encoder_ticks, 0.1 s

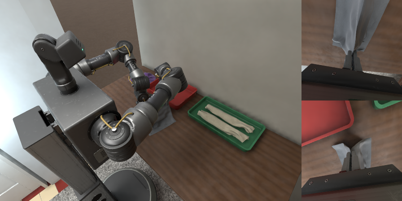R joints 90 -9 -116 61 -67 13 -11, 571 6 942, 0 0 -100, -12 -99 0, 4. L joints 93 -1 -116 112 -65 -7 15, 383 27 937, 1 1 -100, -12 -99 -1, 4. Torso joints 834. Base. Camera -20 -563 1755, 45 57 -68, 73 -68 -9
3077,1951,724,2741,1290,2195,1921,4,3108,2032,725,3327,1310,1967,2216,4,834,0,0,2048

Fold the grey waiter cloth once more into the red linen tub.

3082,1953,728,2747,1287,2196,1924,6,3122,2029,722,3335,1318,1975,2224,0,836,0,0,2048
